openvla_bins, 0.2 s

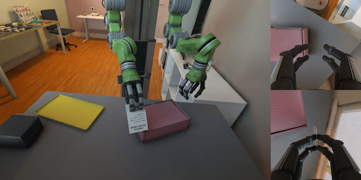R 0 68 535, 17 97 -15, 23 -19 -95, 0, tips 18 -3 146, 18 8 146, -18 8 146, -18 -4 145. L 278 22 694, -6 82 57, 93 -16 34, 40, tips 19 28 147, 18 -28 147, -18 -28 146, -18 28 147. Base. Camera 541, 6 -82 -57

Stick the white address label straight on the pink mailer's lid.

161 118 146 124 123 124 0 128 128 128 128 128 128 128 128 128 128 128 128 128 128 128 128 128 128 81 128 128 128 128 128 128 128 128 128 128 128 128 128 128 128
